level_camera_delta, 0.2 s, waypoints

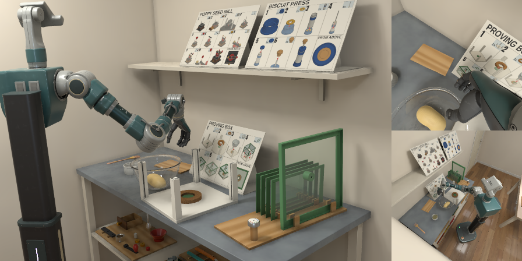R -132 508 1930, -43 90 -10, 67 39 63, 55, tips 15 10 124, 21 80 125, 4 80 125, -13 80 121, -27 82 111. Base. Camera 710, -1 23 97, 100 5 0

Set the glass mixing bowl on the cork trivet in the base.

R498532515499498505495t500504500i500498500m500498500r500500500l499502498 B500500500
